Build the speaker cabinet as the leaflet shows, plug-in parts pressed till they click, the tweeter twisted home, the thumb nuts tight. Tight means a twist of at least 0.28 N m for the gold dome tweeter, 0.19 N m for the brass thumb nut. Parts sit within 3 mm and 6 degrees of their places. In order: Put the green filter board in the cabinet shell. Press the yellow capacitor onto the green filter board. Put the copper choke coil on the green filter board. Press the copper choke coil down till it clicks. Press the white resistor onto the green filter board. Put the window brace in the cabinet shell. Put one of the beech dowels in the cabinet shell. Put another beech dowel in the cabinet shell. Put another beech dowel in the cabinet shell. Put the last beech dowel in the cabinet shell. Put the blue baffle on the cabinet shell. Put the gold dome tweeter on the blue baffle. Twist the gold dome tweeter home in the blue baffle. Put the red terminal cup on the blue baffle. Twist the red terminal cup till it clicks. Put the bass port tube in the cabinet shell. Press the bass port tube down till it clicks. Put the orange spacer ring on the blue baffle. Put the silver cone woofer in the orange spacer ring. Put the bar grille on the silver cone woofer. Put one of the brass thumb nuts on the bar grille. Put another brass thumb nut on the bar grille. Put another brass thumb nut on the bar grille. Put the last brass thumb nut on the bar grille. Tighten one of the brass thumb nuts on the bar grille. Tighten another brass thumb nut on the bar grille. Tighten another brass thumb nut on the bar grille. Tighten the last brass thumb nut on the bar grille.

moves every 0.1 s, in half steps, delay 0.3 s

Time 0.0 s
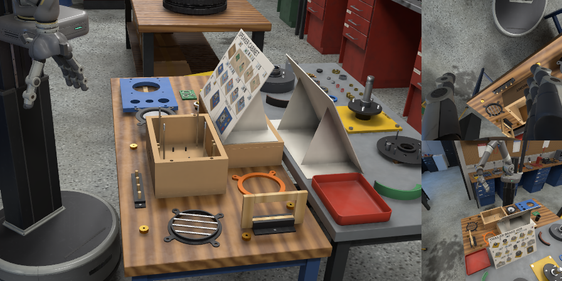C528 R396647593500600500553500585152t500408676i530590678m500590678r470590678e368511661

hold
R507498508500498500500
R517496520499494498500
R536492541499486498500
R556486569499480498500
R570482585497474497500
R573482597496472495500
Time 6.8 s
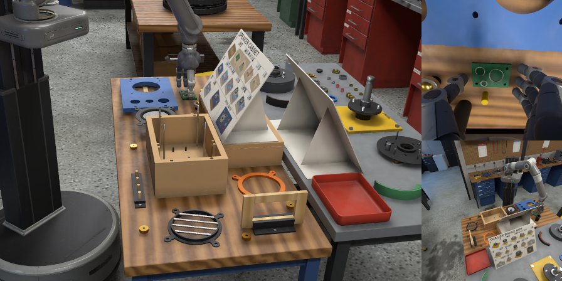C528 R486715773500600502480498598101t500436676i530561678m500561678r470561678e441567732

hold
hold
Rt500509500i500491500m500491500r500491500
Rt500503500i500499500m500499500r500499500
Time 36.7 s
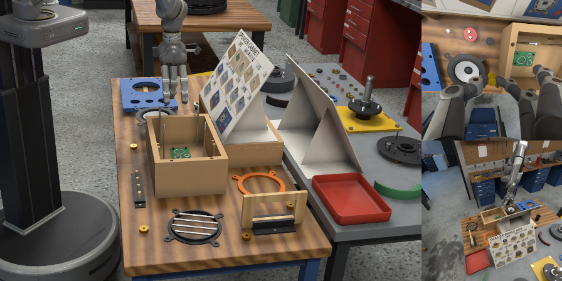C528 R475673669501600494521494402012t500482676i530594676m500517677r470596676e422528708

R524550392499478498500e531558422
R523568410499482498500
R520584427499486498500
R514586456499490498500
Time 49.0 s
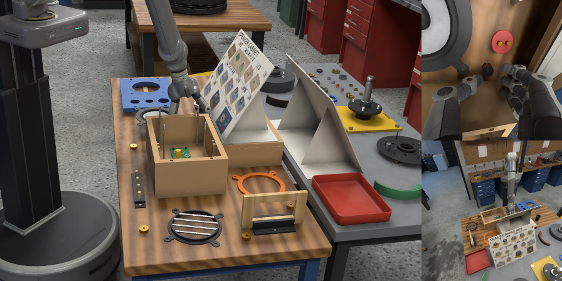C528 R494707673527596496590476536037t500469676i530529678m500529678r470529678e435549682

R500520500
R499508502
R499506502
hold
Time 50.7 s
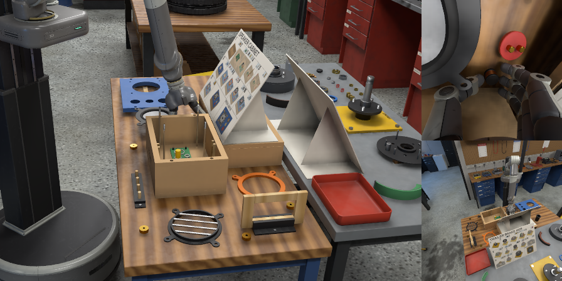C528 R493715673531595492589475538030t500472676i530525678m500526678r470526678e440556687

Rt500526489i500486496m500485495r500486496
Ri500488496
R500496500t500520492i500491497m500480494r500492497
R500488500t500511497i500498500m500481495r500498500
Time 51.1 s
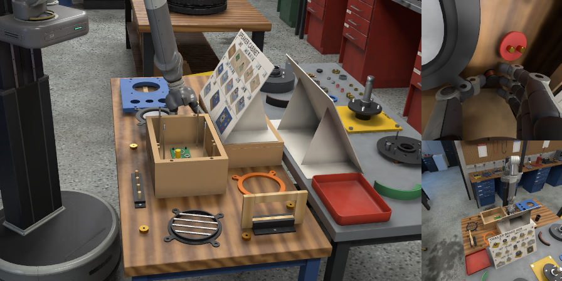C528 R493716673531595492589475538025t500477674i530521677m500526678r470521677e440557687

R500484500t500503500i500503502m500483496r500503502
R500486500t500499501i500507503m500486497r500507503
R500490500t500497501i500508503m500489498r500508503
R500494500
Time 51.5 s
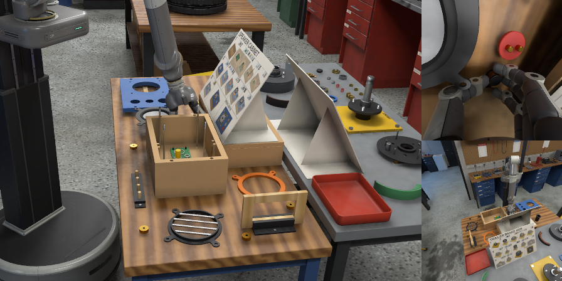C528 R493715673531595492589474538025t500483673i530511674m500531679r470512674e440556687

R500496500i500504501
Rt500501500
Rm500494498r500501500
Rt500503499m500493498
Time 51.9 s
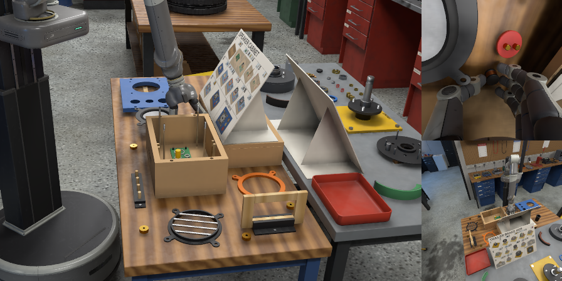C528 R493713673531595492589474538027t500476676i530519677m500526679r470520677e439554687

Rt500504499
hold
hold
R498482501
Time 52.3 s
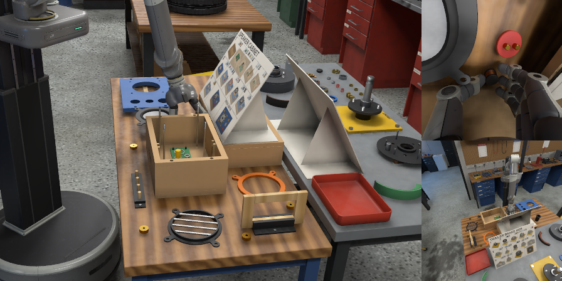C528 R493712673531595492589474538026t500475676i530520677m500524679r470521677e439554687

R498460501
R500428500
R499400498500506500500
R498382492500524500500
R496382487501546502500
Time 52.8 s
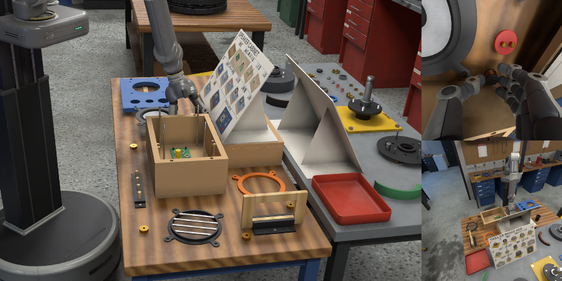C528 R493708673531595492589474538026t500475676i530520677m500524679r470521677e437550687

R497406482501564504500
R497434478501576504500e485480594
R498452473501586502500
R496462466499594502500
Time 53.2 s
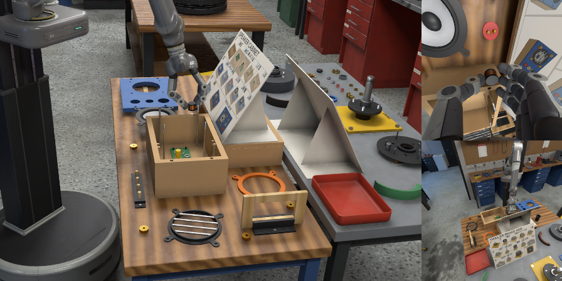C528 R492681670528595485595474515026t500475676i530520677m500524679r470521677e426533696

R496472466501600504500
R498482467501602502500
R499492463501602502500
R497496463501600502500
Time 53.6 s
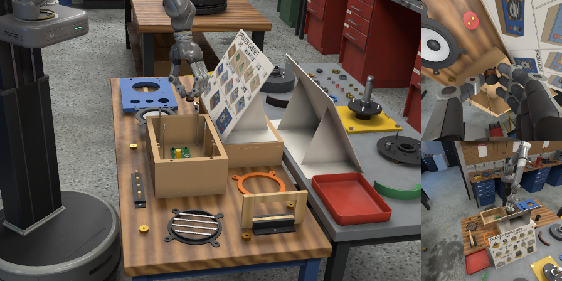C528 R491671664512595473585476453026t500475676i530520677m500524679r470521677e424532716

R497498461501600502500
R495500462502600501500
R495502462502600499500
R495504462502598499500
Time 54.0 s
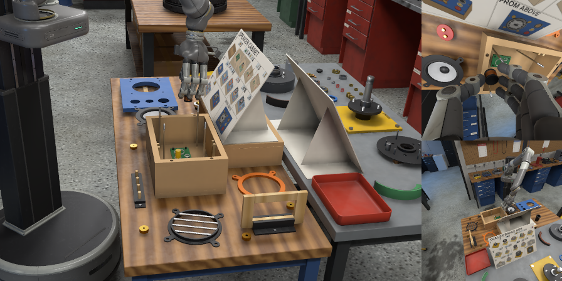C528 R490669656489596474527478406026t500475676i530520677m500524679r470521677e432544724

R492508461501598498500
R492514461501598498500
R490528461501598498500
R490548461501600498500
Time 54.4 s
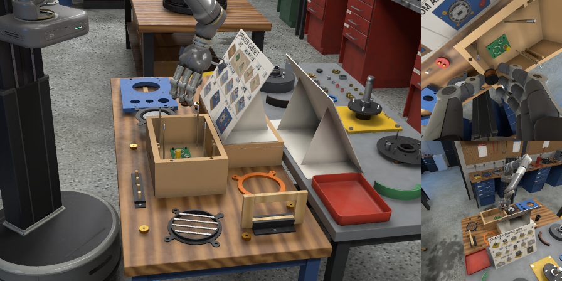C528 R489670648475596490453479414026t500475676i530520677m500524679r470521677e441557717

R491574463501598498500e520570454
R491600465501592496500
R491606471499578496500
R494594479499556498500
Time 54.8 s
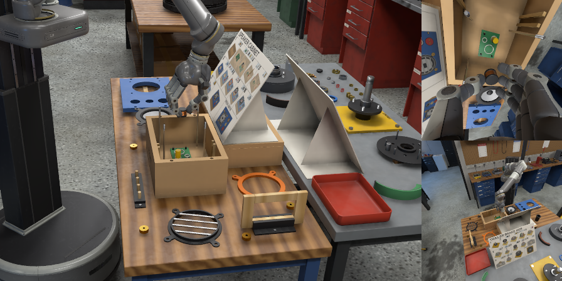C528 R487678640476597510406480471026t500475676i530521677m500524679r470521677e446568704

R495570489499534498500
R496544495498516499500
R499522498498506499500
R499510498499504498500
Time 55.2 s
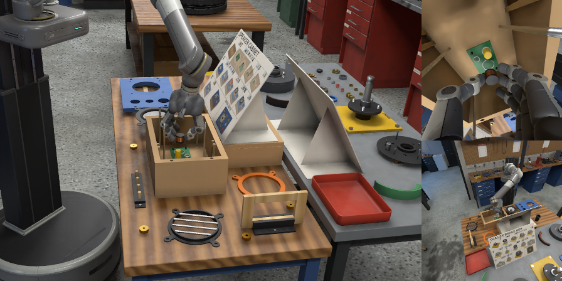C528 R485700635485597521405481522026t500475676i530521677m500524679r470521677e450586695

hold
hold
R500500500
hold
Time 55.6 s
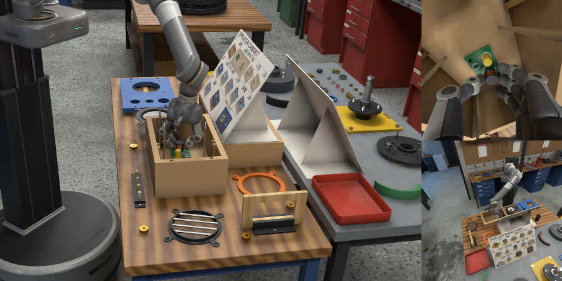C528 R485705634487597521406481529026t500475676i530521677m500524679r470521677e450590694

hold
hold
R499502496
R500508494502500499500
R501510496
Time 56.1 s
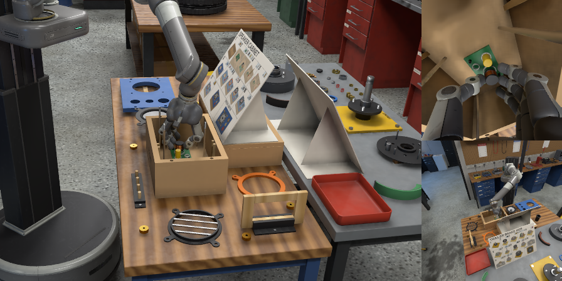C528 R485705634488597521406482528026t500475676i530521677m500524679r470521677e450590694

R499508498
R499506502
hold
hold
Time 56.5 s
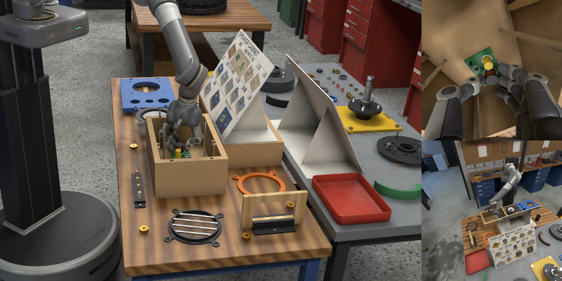C528 R485706633488597522406482528026t500475676i530521677m500524679r470521677e450591692

R499500498
hold
R500500500
hold
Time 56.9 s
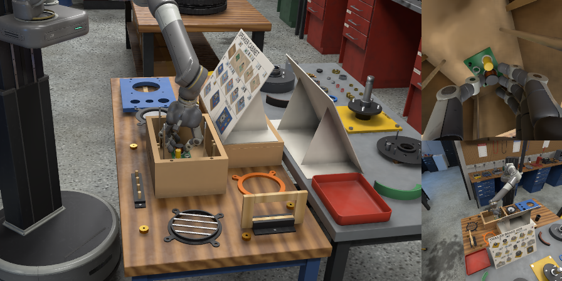C528 R485707634488597522406482528026t500475676i530521677m500524679r470521677e450592692

hold
Rt500502499m500497499
Rt500499500m500499500
Rt500498500i500502500m500502500r500502500
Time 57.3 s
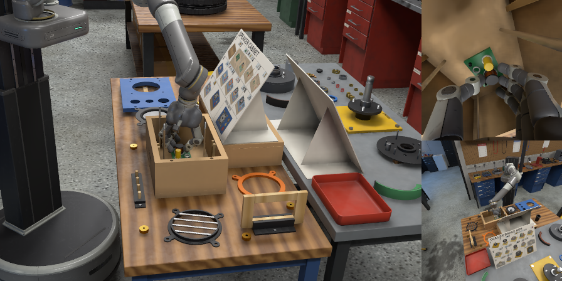C528 R485707634488597522406482528026t500475676i530521677m500524679r470521677e450592692

Rt500497500i500503500m500503500r500503500
Rt500496500i500505500m500504500r500505500
Rt500495500i500506500m500504500r500506500
Rt500497500
Ri500504501m500501500
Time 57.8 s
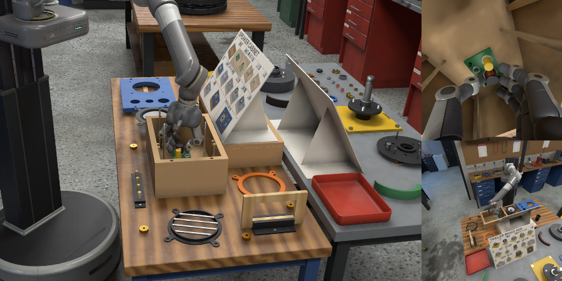C528 R485707634488597522406482528031t500472676i530522677m500527679r470523677e450592692

Rr500502501
Rm500499499
R500494500
R500482500
R500476500
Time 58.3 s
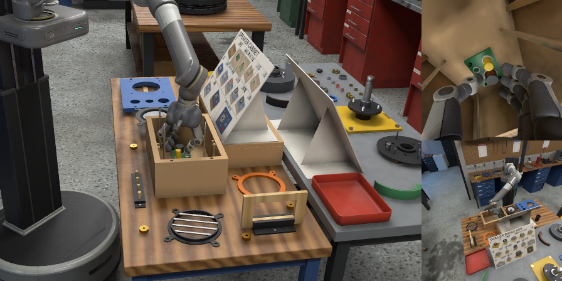C528 R485707633488597522406482528037t500469676i530528678m500530679r470528678e450592692

R500478500
R500486500501500502500
R500492500
R499496498
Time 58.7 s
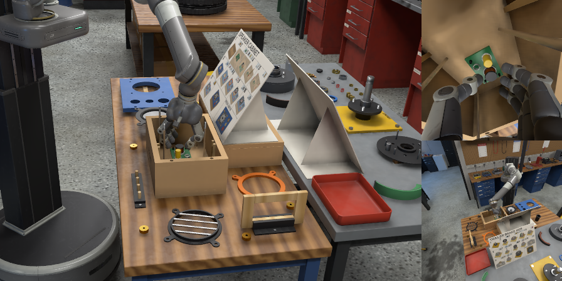C528 R485704634488597522406482528036t500469676i530529678m500529678r470529678e450589693

hold
R500498500
hold
hold
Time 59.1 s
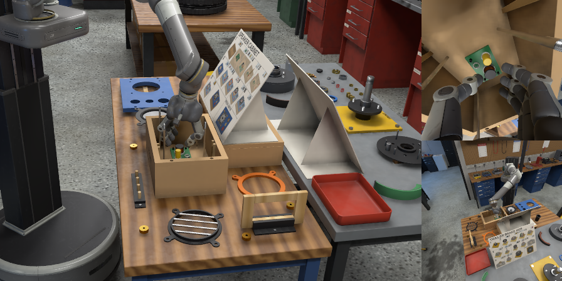C528 R485702633487597522406481528036t500469676i530529678m500529678r470529678e450588693

hold
R499498498500490500500
R499496496498476501500
R498492494496456501500
R496490495497440503500
R496492495495430504500e501494523
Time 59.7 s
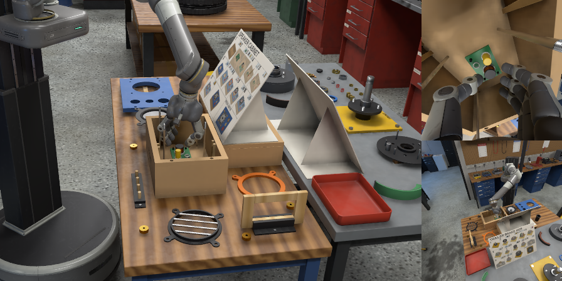C528 R485702633486597522405481525036t500469676i530529678m500529678r470529678e450588693

R496494493494424502500e501490531
R495496491494422500500e500482534
R495498491494422500500
R493502492494424500500
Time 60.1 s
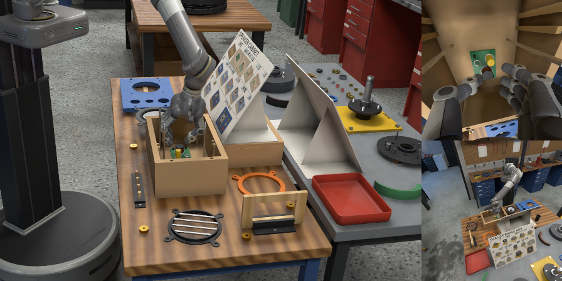C528 R484700632478597511403480484036t500469676i530529678m500529678r470529678e450586695

R494504494493426498500
R494504495493434498500
R494504495495448497500
R496504495498464499500
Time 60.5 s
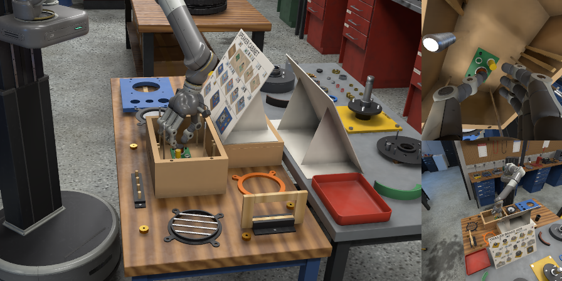C528 R483700629477597493429478433036t500469676i530529678m500529678r470529678e449581702

R497504497498478499500
R498510501
R499516502500498500500
R501520502
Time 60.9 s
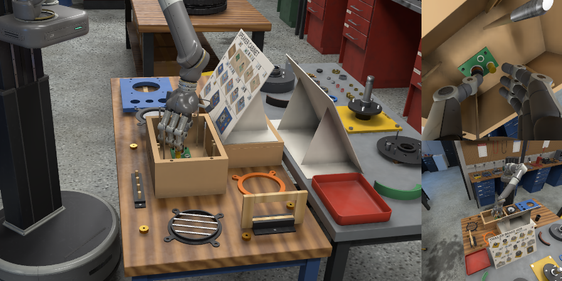C528 R482701628484597481462476411036t500469676i530529678m500529678r470529678e448575706

R500526500
R500530500t500496501
R498534499t500494502
R497532497t500491503
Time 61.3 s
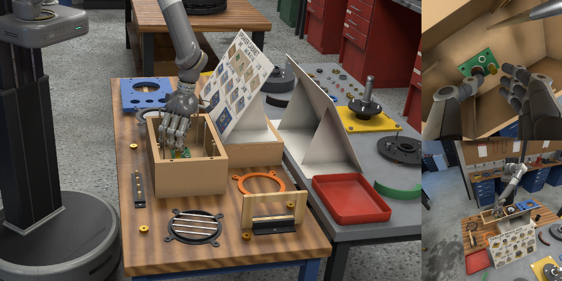C528 R483702628486597480466477409033t500472675i530529678m500529678r470529678e448575706

R498530492t500489505
Rt500487505
Rt500486506
Rt500484506
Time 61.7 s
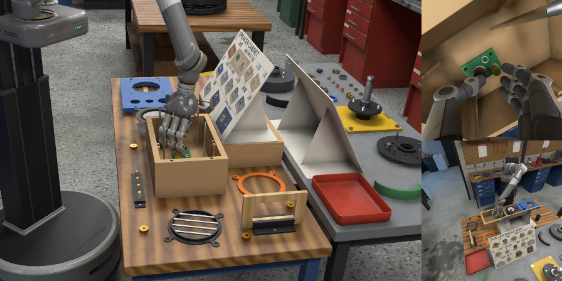C528 R483704630487597482466478408029t500476672i530529678m500529678r470529678e448575705

R498532492t500483507
R498534492t500482507
R498536494t500481507
Rt500480507
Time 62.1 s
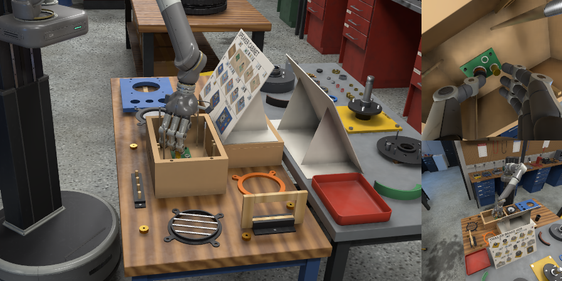C528 R483704629487597482466479408030t500475672i530529678m500529678r470529678e448575704

Rt500479507
Rt500478507
R498536494t500477507
R498526494t500476506
R498514494t500476506
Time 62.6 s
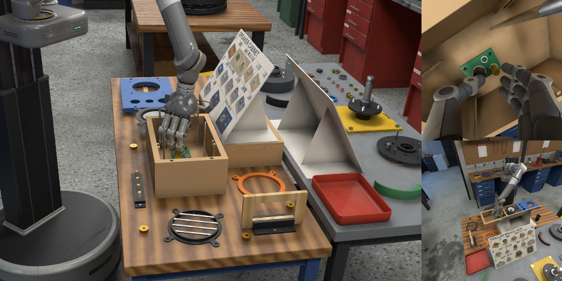C528 R483703629487598482466479408031t500474674i530529678m500529678r470529678e448575704

R499492496
R500474500t500480503
R501470502t500487501
R498476501t500508498
